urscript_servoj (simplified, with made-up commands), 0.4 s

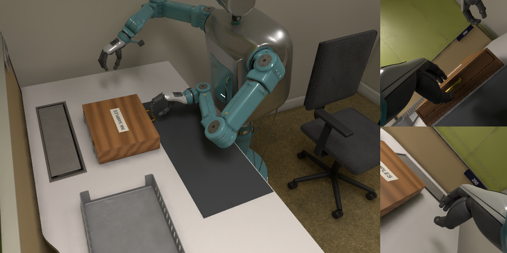R joints 96 64 -82 117 -129 62 -125, 586 -267 169, 17 2 -98, 98 10 17, 26, tips 15 26 124, 21 68 125, 4 67 125. L joints 64 19 -102 124 -35 -103 90, 466 5 76, 69 -7 -72, -72 8 -69, 39, tips 15 -20 124, 21 -73 125, 4 -73 125. Torso joints 199. Base. Camera 857 1064 955, -36 -67 -65, -90 43 5
right: servoj([1.6759, 1.1150, -1.4306, 2.0358, -2.2543, 1.0841, -2.1802])
right: rq_move(185)
right: set_thumb([0.015, 0.026, 0.124])
right: set_index([0.021, 0.068, 0.125])
right: set_middle([0.004, 0.067, 0.125])
left: servoj([1.1223, 0.3314, -1.7802, 2.1640, -0.6087, -1.7922, 1.5706])
left: rq_move(153)
left: set_thumb([0.015, -0.020, 0.124])
left: set_index([0.021, -0.073, 0.125])
left: set_middle([0.004, -0.073, 0.125])
set_torso([0.199])
set_base([0.000, 0.000, 0.0000])

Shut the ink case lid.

right: rq_move(184)
right: set_middle([0.004, 0.068, 0.125])
left: servoj([1.1177, 0.3436, -1.6073, 2.2839, -0.4222, -1.8268, 1.4222])
left: rq_move(150)
left: set_thumb([0.015, -0.019, 0.124])
left: set_index([0.021, -0.074, 0.125])
left: set_middle([0.004, -0.074, 0.125])
